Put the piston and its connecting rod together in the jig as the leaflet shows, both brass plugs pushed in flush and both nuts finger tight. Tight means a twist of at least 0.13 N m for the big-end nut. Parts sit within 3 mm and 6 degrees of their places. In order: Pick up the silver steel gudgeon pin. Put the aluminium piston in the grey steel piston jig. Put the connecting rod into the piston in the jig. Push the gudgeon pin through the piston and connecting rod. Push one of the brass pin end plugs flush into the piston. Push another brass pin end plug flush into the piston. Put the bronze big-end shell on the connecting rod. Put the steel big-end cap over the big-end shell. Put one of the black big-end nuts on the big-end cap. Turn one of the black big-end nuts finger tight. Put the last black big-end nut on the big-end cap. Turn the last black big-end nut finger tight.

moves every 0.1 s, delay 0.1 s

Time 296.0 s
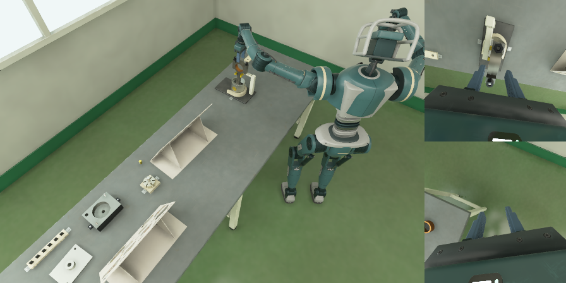C553 R782773670500593537600501497044e800746581 L543779620496600502439499420044e562725547

L522489474511500512500
L525494475512501513500e493580476
L526494475513500514500e502577486
L525493474513499514500e506557484
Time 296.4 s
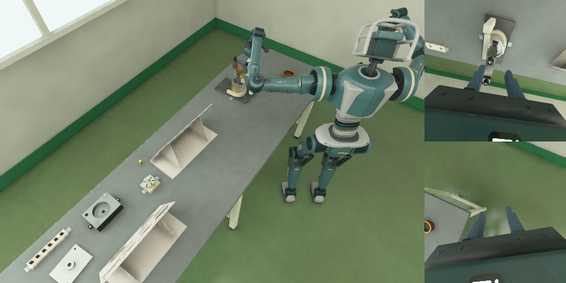C553 R782772670500593537600501497044e800746581 L555773608477595523439504421044e556756531

L525493474513499513500e507537482
L522494476511499511500e506524482
L517495481508500509500e504515483
L509498489504500505500
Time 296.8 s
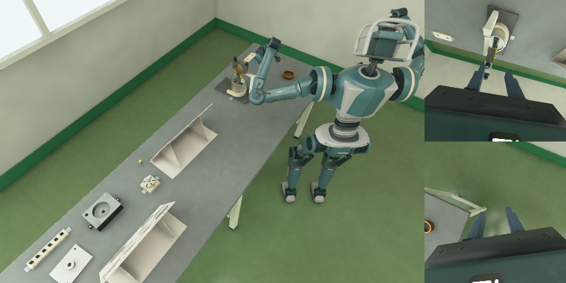C553 R782772670500593537600501497044e800746581 L564769599462584539438508422044e559769524

L503500496501500502500
hold
hold
hold
